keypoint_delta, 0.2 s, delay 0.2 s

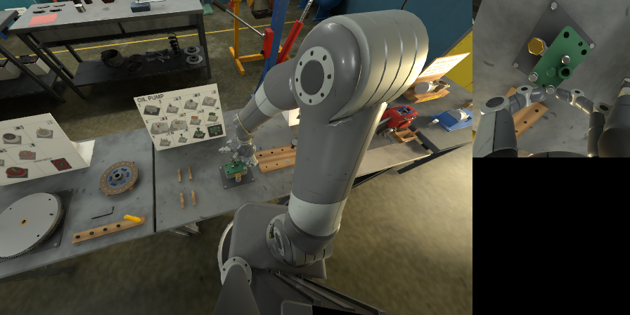R 33 708 394, 0 100 0, -79 0 62, 14, tips 0 -20 158, 30 125 157, 0 17 160, -30 125 157. Base. Head 8 60. Camera 791, 0 87 50, 100 0 0

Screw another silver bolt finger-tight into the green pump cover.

R500500500498500511502500489t500505500i500500500m500495500r500500500 B500500500 E500500
